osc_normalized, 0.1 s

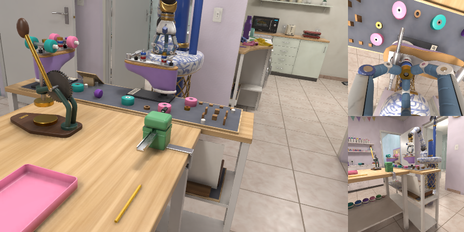R 469 153 1007, 0 1 -100, -24 -97 -1, 22, tips 0 -19 132, 16 9 132, -16 9 132. Base. Camera 1678 587 1246, -88 -26 -39, -32 94 10

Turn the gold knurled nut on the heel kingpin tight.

[0.004, -0.003, -0.001, -0.010, 0.008, -0.339, 0.90, 0.000, 0.000, 0.000, 0.000, 0.000, 0.000, 0.000, 0.000, 0.000, 0.000, 0.000, 0.000]
